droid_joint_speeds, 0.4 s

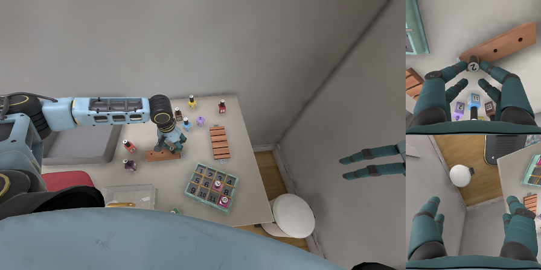R joints 135 96 -117 135 -82 106 131, 317 -366 293, 0 0 -100, 0 100 0, 112, tips 19 -66 131, 19 66 131, -19 66 131, -19 -66 131. L joints 65 57 -92 115 68 -74 -35, 391 188 70, 0 0 -100, 11 99 0, 19, tips 19 18 131, 19 -18 131, -19 -18 131, -19 17 131. Torso joints 778. Base. Camera 119 -12 645, 51 14 -85, 23 -97 -2

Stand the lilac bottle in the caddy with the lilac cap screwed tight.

[0.00, 0.00, 0.00, 0.00, 0.00, 0.00, 0.00, 0.00, 0.000, 0.000, 0.000, 0.000, 0.000, 0.000, 0.000, 0.000, 0.000, 0.000, 0.000, 0.000, 0.01, 0.01, 0.00, 0.01, 0.01, -0.01, 0.00, 0.99, 0.000, -0.025, -0.008, 0.000, 0.036, -0.009, 0.000, 0.034, -0.011, 0.000, -0.036, -0.010, 0.000, 0.000, 0.000, 0.000]
